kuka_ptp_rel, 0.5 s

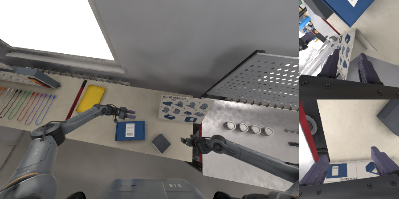R joints 10 71 -70 124 -33 -49 110, 205 -298 180, 14 0 -99, 1 100 0, 94. L joints 42 41 -90 67 -28 41 52, 402 133 165, -6 -89 -46, 84 20 -50, 43. Torso joints 746. Base. Head 0 69. Camera 216 0 1003, 36 0 -93, 0 -100 0

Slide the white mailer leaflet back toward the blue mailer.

R: PTP_REL {A1 -0.02, A2 -0.11, A3 -0.02, A4 -0.01, A5 0.01, A6 -0.07, A7 0.00}
L: PTP_REL {A1 0.01, A2 0.10, A3 -0.02, A4 0.05, A5 -0.03, A6 0.02, A7 -0.02}
SET_base({forward 57.9, left -19.4, turn_left -14.35})
